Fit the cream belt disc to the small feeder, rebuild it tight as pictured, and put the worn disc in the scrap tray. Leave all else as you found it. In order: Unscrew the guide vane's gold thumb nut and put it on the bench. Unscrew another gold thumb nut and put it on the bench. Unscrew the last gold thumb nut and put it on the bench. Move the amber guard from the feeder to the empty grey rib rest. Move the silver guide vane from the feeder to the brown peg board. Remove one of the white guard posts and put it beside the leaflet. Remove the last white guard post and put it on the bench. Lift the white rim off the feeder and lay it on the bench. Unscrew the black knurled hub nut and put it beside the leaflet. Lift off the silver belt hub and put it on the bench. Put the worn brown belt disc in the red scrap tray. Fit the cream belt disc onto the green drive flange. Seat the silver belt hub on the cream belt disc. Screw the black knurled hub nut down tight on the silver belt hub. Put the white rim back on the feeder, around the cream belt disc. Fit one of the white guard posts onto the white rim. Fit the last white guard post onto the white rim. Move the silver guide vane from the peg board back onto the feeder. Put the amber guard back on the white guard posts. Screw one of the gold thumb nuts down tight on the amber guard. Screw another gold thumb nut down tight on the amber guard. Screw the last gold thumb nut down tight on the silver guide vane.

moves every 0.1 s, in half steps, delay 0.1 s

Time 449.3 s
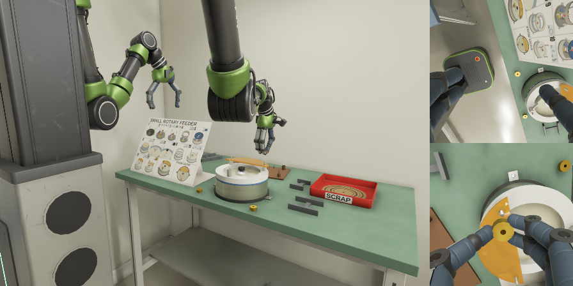C511 R547554497496600496431494428013t500484644i512515646m488513646e508502405 L449509512500600500585500552088t500553645i512448647m488448647e409511443

R500524494
R500522494
R499518496
R499514498
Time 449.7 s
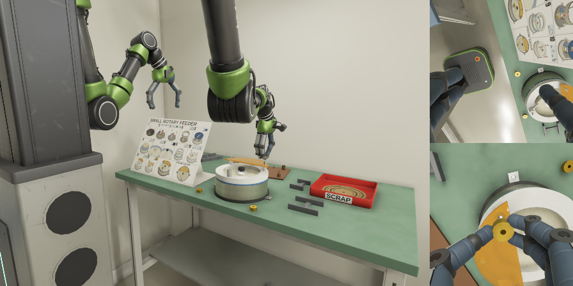C511 R547559496496600496431494428013t500484644i512515646m488513646e507502405 L449509512500600500585500552088t500553645i512448647m488448647e409511443

R499512498t500514495i500487495
R501510498
R501506498
hold
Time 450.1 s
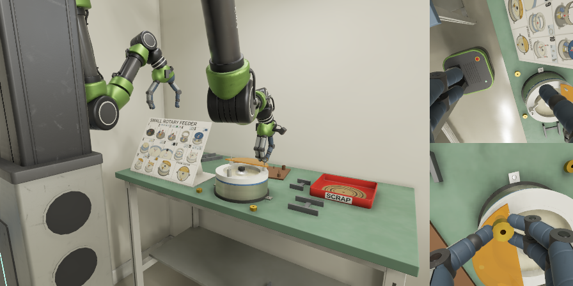C511 R547561496496600496431494428013t500484644i512515646m488513646e507502404 L449509512500600500585500552088t500553645i512448647m488448647e409511443

hold
hold
R499504498500496500500
R501508498500492500500
R501508498
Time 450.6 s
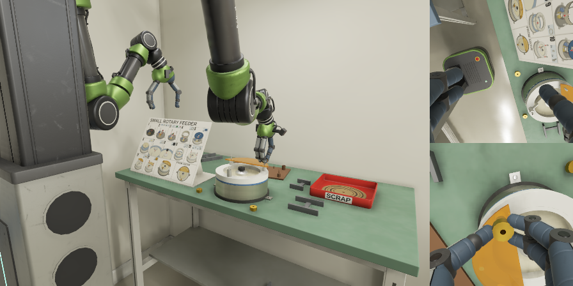C511 R547562496496600496432494427013t500484644i512515646m488513646e507502404 L449509512500600500585500552088t500553645i512448647m488448647e409511443

R501504498
hold
hold
R501498496501522498500t500513495i500488495
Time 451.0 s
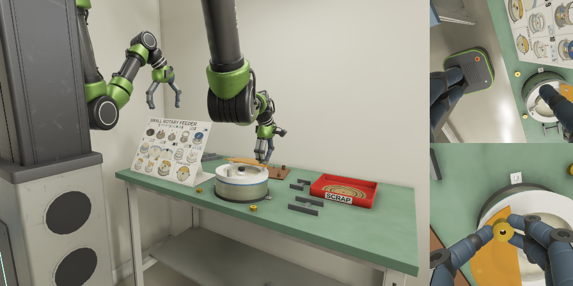C511 R547563496496600496434494425013t500484644i512515646m488513646e508502404 L449509512500600500585500552088t500553645i512448647m488448647e409511443

R501498496500550500500t500511496i500489496m500489496
R502498494500588500500t500510497i500491496m500490496
R502500494500616500500m500491496
R502500494499634498500t500509497i500492497
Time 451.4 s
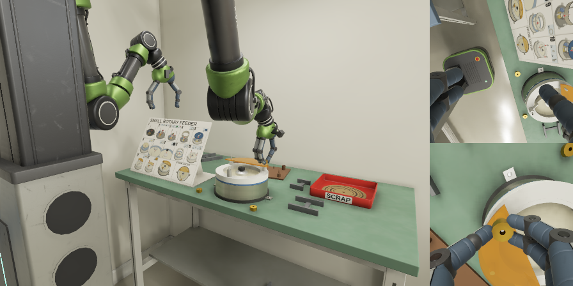C511 R547563496495600497414494450014t500483645i512514646m488513646e507501406 L449509512500600500585500552088t500553645i512448647m488448647e409511443

R500500494499640498500m500492497
R500498494499644498500i500493498
R500498494501644498500
R498498493500644500500
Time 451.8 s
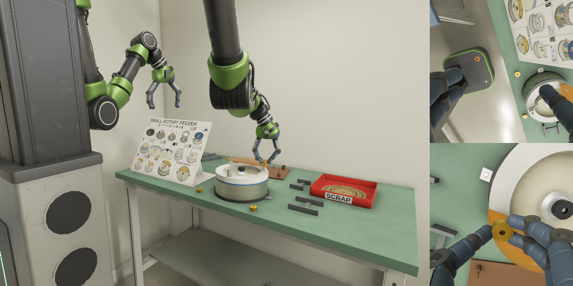C511 R548563496495600502404494528014t500483645i512515646m488513646e508495416 L449509512500600500585500552088t500553645i512448647m488448647e409511443

R498498493498644499500
R498498493498644501500t500509497m500493497
R497498495498642501500
R495498494498642499500
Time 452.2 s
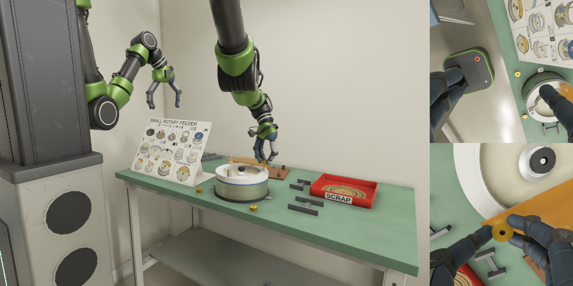C511 R547563496498600505456494590014t500483645i512515646m488513646e513484428 L449509512500600500585500552088t500553645i512448647m488448647e409511443

R495498494498644499500
R495498494500644500500
R495498496499644502500
R497498497501644502500
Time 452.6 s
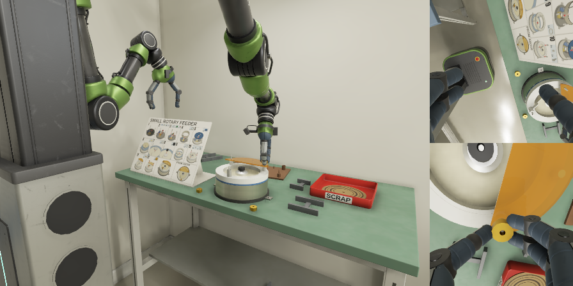C511 R547563496503600505537494593014t500483645i512515646m488514646e521473435 L449509512500600500585500552088t500553645i512448647m488448647e409511443

R496498499502644501500
R496498499502644501500
R498498501502644501500
R498500501502644501500
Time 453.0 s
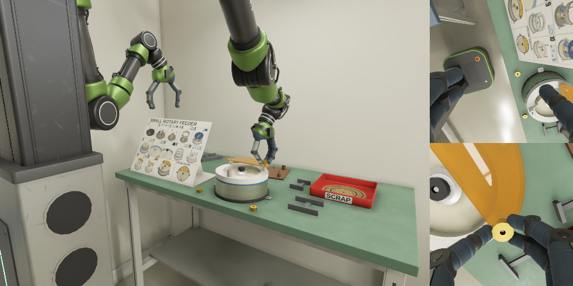C511 R547563496506600501593494535014t500483645i512515646m488514646e523480428 L449509512500600500585500552088t500553645i512448647m488448647e409511443

R499500502502644501500
R499500502502644501500
R501500502502644499500
R502500501502644499500
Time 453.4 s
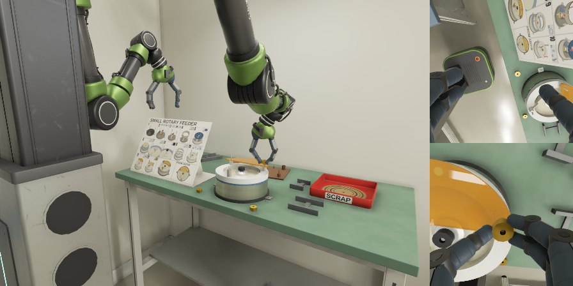C511 R547563496505600496589494455014t500483645i512515646m488514646e520492416 L449509512500600500585500552088t500553645i512448647m488448647e409511443

R502500501503644497500
R502500499503644497500
R502500499503638497500
R502498501505598497500
